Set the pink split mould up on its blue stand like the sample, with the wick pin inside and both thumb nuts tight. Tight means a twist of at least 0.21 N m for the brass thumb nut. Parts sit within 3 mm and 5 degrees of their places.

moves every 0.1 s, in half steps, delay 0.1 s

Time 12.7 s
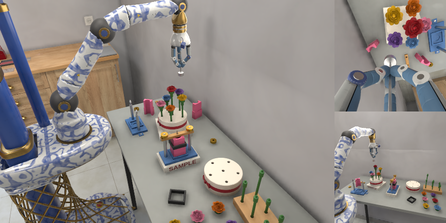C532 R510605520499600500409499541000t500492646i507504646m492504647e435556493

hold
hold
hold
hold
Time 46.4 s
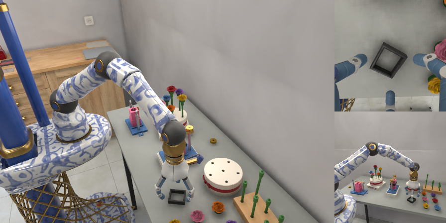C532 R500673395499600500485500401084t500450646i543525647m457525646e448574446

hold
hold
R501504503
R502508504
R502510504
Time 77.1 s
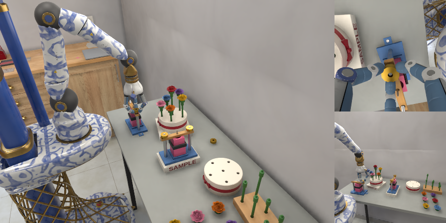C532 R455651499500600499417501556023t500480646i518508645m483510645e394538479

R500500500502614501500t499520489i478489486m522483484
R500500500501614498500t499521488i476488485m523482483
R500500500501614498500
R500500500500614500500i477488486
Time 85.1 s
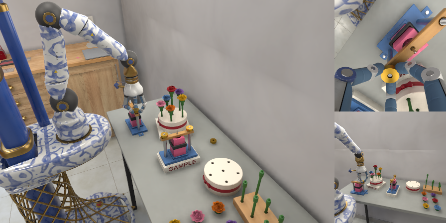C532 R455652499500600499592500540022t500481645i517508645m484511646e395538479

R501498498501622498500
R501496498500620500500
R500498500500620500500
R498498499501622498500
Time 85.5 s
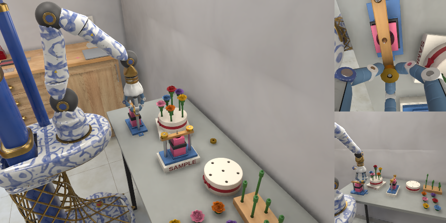C532 R456652499499600499589500455022t500480645i516508645m483510646e395538479

R498496499501622498500i475489484m525481482
R498498499501620498500
R498498499501620498500
R498496499501620498500
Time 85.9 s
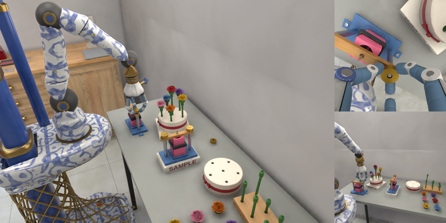C532 R456652499500600500523500403022t500480645i516509645m483510646e395538479

R500498500500620500500
R499498502500622500500
R499498502500618500500
R499498502501594498500
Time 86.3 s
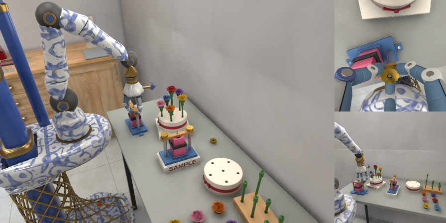C532 R456652499500600499449499414022t500480645i516509645m482510646e395538479

R499496502501566498500
R499496502500536500500
hold
hold
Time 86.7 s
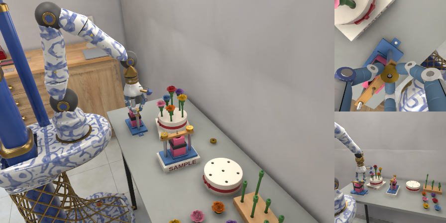C532 R455652499500600500413500451023t500480645i516509645m483510646e395538479

hold
R502498501500492500500t500510495i487494493m514490492
R502498501500482500500t500501500i499500500m501500500
R501496503498458499500t500499500i501500500m499500500
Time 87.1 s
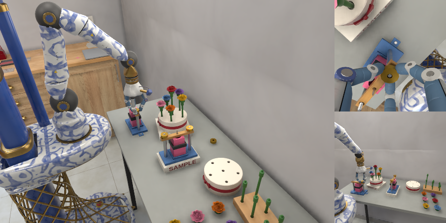C532 R455652499499600500413499450023t500480645i516509645m482510646e395538479

R499498502498432499500t500498500i501500500m499501500
R500500500500408500500t500498499i501500499
R500500500500390500500t500498499i502500499m498501499
R500500500499382502500t500495501i506502500m495503500
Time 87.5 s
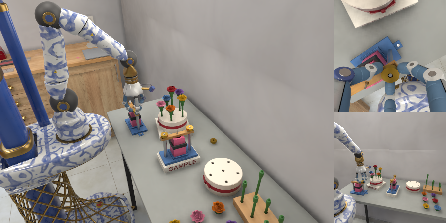C532 R456652499500600499452500412028t500478645i518512646m480511646e395538479

R500498500499378502500m495503500
R500498500499378502500t500496501i505502501
R500500500500380500500t500498501
R500500500500380500500i501501501m500501500
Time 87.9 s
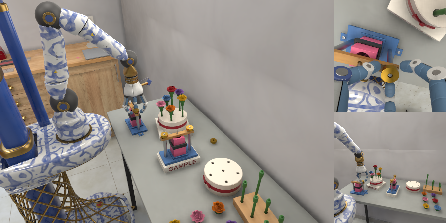C532 R456651499500600499527499404039t500473646i523513646m475514646e395538479

R501500498499380502500
R500500500499380502500t500499500
R500500500499380502500
R500500500499378502500
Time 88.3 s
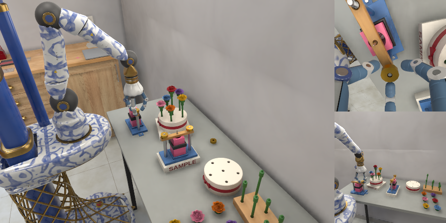C532 R456651499500600499591500459041t500472647i525514647m475515646e395538479

R500500500499378502500
R500500500499380502500
R500498500500380500500
R500498500500380500500
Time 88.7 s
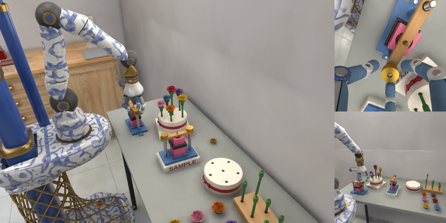C532 R456652499500600499590501544041t500471646i525514647m475515646e395538479

R500500500499380502500
R500500500499380502500
R500500500499378502500
R500500500500378500500
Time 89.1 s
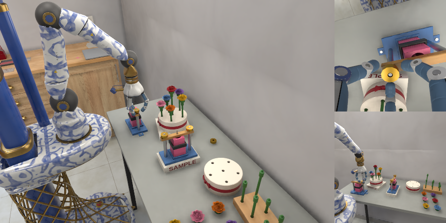C532 R456651499500600499524501597041t500471646i525514647m475515646e395538479

R500500500500380500500
R500500500500380500500
R500500500499380502500
R500500500497380501500
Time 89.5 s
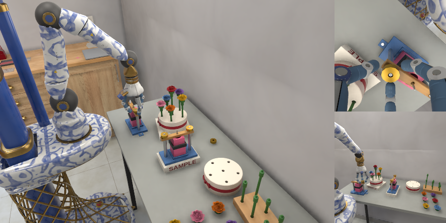C532 R456652499500600500432500573041t500471646i525514647m475515646e395538479

R500498500500384500500
R498498499500406500500
R501500498500434500500
R500500500500464500500
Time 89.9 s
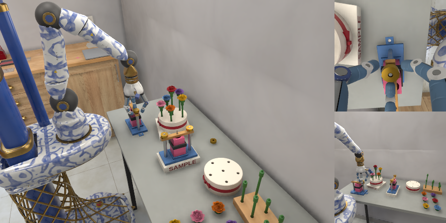C532 R455651499500600500401500513041t500471646i525514647m475515646e395538479

hold
hold
hold
R500500500500506500500t500502500i498498500m502499500
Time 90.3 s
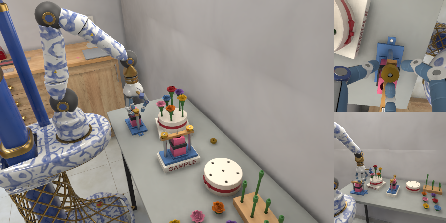C532 R455651499500600500400500497041t500471646i525514647m475515646e395538479

R500500500500518500500t500508500i493496500m507496500
R500500500500542500500t500512500i490494500m510494500
R500500500500566500500t500509500i493496500m507495500
R500500500500592500500t500505498i492495497m508495497
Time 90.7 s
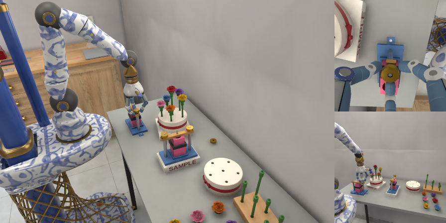C532 R455651499500600500402500519026t500479647i519511647m482511647e395538479

R500500500501610498500t500513493i481490489m517490490
R500500500501618498500t500520488i473485481m525485482
R500498500500620500500i473486482
R500498500500620500500t500520489i472486482m525485483
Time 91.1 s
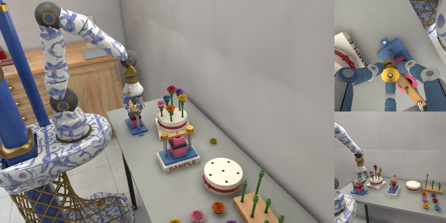C532 R455652499500600500435500576023t500481646i518509646m483510646e395538479

R500498500500622500500i472487481
R500498500501622498500m525485483
R500498500501620498500
R500496500501620498500
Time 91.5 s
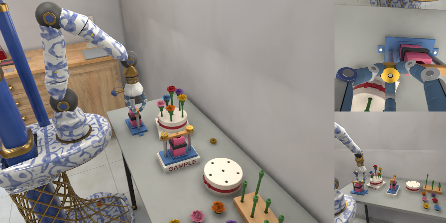C532 R455652499500600499528501596022t500481645i517509646m483510646e395538479

R500496500500622500500
R500498500500622500500
R500498500501620498500
R500496500501620498500
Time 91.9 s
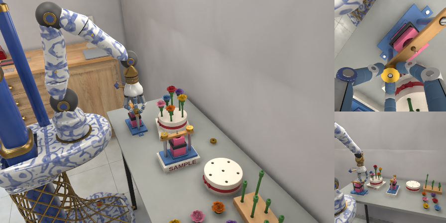C532 R455652499500600499592501540022t500481645i517509646m483510646e395538479

R500496500501620498500
R500496500501622498500
R500496500501622498500
R500496500501620498500
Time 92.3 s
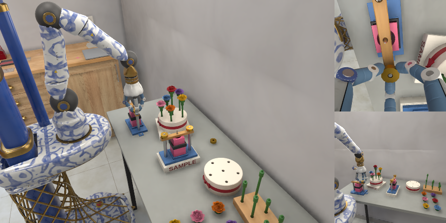C532 R455652499500600499594500465022t500481645i517509646m483510646e395538479

R500496500501620498500
R500496500501620498500i472488481
R501496498500622500500
R501496498500622500500
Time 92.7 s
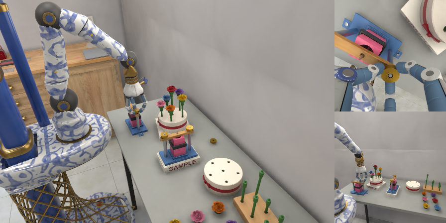C532 R455652499500600499533499406022t500481645i517509646m483510646e395538479

R500496500501620498500
R500496500501620498500
R500496500501616498500
R500496500500596500500
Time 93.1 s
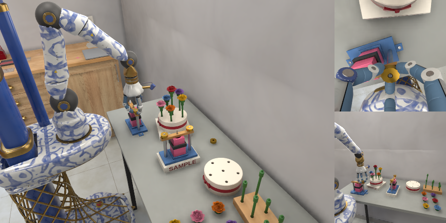C532 R456652499500600500440500420022t500481645i517509646m483509646e395538479

R500496500500568500500
R500496500500536500500i472487482m527486482
hold
hold
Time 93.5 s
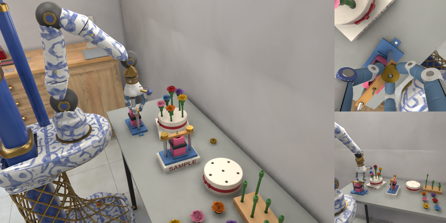C532 R456652499500600500412500452022t500481645i517509646m483510646e395538479

hold
hold
R500494500
R500492500
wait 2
R500500500
hold
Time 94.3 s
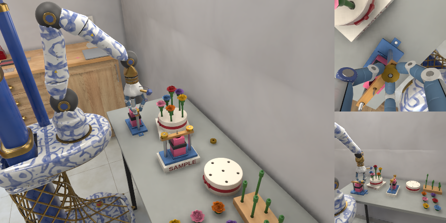C532 R456652499500600500413500451023t500481645i517510646m483510646e395538479

hold
hold
R498494499500494500500t500512494i482492490m517491490
R500492500500482500500t500502499i497498499m503498499
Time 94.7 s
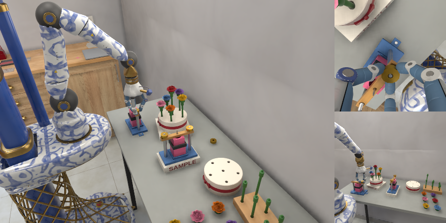C532 R456652499500600500413500451023t500481645i517510646m483510646e395538479

R500492500500460500500t500499500i501500500m500501500
R500494500500434500500t500499500i501500500m500501500
R500496500500408500500t500499499i501500499m500501499
R498498499499390502500t500498499i502501499m499501499
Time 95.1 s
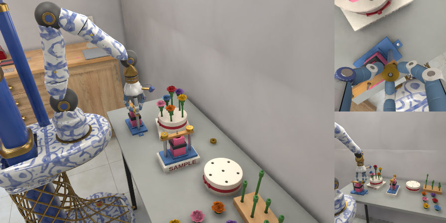C532 R456651499500600500444500417028t500479646i519511647m480511646e395538479

R498500499499382502500t500494500i506503500m495503500
R500500500500380500500t500493501i506503500m495503500
R500500500500380500500t500495501
R500500500500378500500t500498501
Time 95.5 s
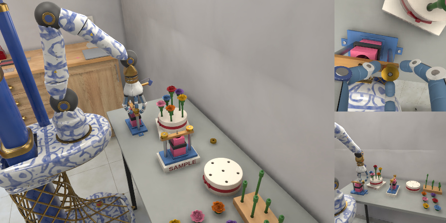C532 R455651499500600500516500401038t500473646i524514646m476513646e395538479

R500500500499378502500
R501498498499380502500
R501498498499380502500
R500500500500380500500
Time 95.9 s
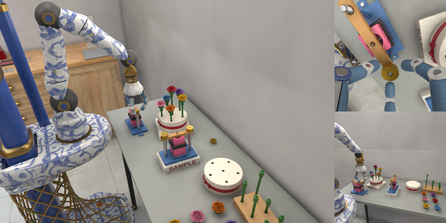C532 R456651499500600499586500449041t500472647i525514646m475514646e395538479

R500500500500380500500
R500500500499380502500
R500500500499378502500
R500500500500378500500
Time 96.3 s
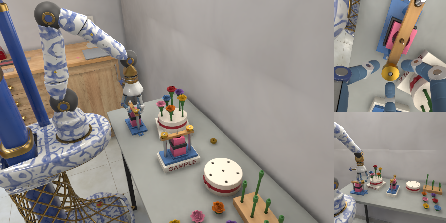C532 R456651499500600499590501544041t500472647i525514646m475514646e395538479

R500500500500380500500
R500498500499380502500
R500498500499380502500
R500500500500380500500
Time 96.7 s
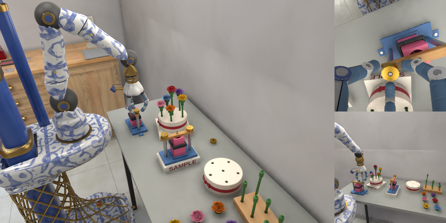C532 R456651499500600500534501594041t500472647i525514646m475514646e395538479

R500500500500380500500
R500500500498380499500
R500500500497378501500
R500500500499378502500
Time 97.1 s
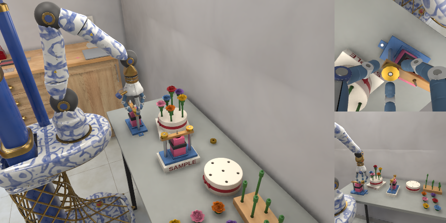C532 R455651499500600499441501580041t500472647i525514646m475514646e394538479

R500500500499380502500
R500500500500384500500
R500498500500406500500
R500498500500434500500
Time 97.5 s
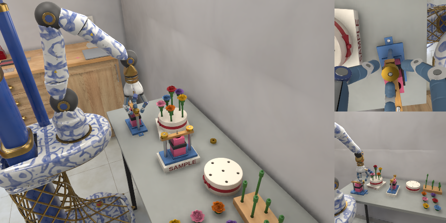C532 R455651499500600499402500520041t500472647i525514646m475514646e395538479

R500500500500464500500
hold
hold
hold
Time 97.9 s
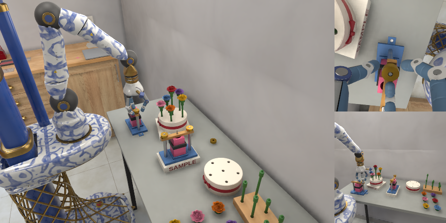C532 R455651499500600499400500497041t500472647i525514646m475514646e395538479

hold
hold
R501502498
hold
R500502500
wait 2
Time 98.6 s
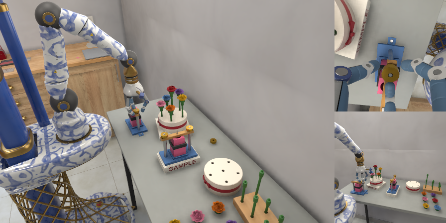C532 R456651499500600499400500497041t500472647i525514646m475514646e395538479

R500500500500506500500t500503500i498499500m501500500
R500500500500518500500t500508500i493496500m506497500
R500498500500542500500t500512500i490495500m509495500
R500498500500566500500t500507500i490494500m509495500
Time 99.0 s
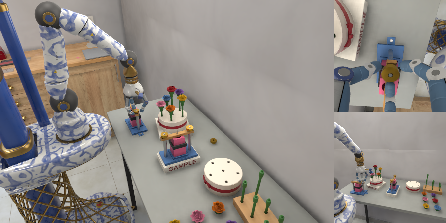C532 R456651499500600499400500507033t500477647i522512646m478513646e395538479

R500500500500592500500i496498500m504498500
R500500500501610498500t500505498i494497497m504498498
R500500500501618498500t500514493i484491491m514492492
R500500500500620500500t500521489i475486484m522487486
